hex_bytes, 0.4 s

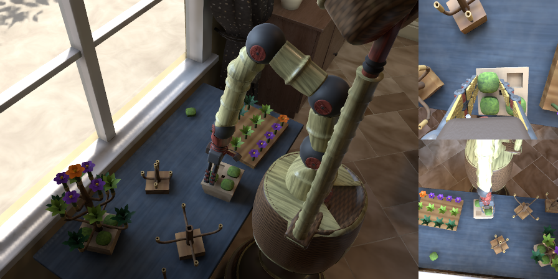R 48 1268 921, -11 99 -4, 40 8 91, 53. Base. Camera 1390, 2 75 66, 100 -3 0

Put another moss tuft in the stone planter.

7DB82382379778A8069EF800800800
